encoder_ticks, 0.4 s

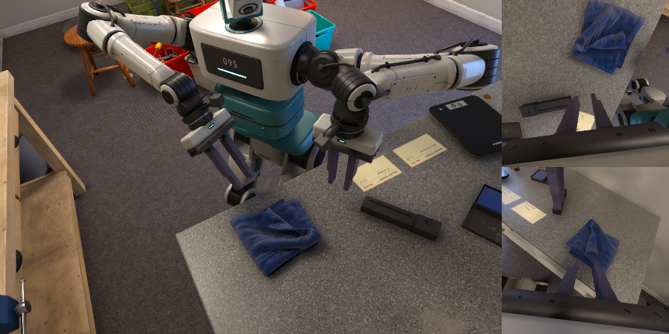R joints 120 8 -107 103 -66 34 -2, 373 183 102, 7 63 -78, 100 -1 8, 34. L joints 41 106 -17 130 116 -100 35, 265 388 107, 0 0 -100, 1 -100 0, 28. Torso joints 357. Camera 743 556 741, -48 -44 -75, -57 81 -11
3418,2140,830,3226,1302,2432,2024,34,2510,3257,1853,3532,3363,913,2445,28,357

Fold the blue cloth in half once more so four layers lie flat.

3386,2130,831,3206,1308,2413,2021,34,2339,3243,2034,3545,3377,923,2323,28,356
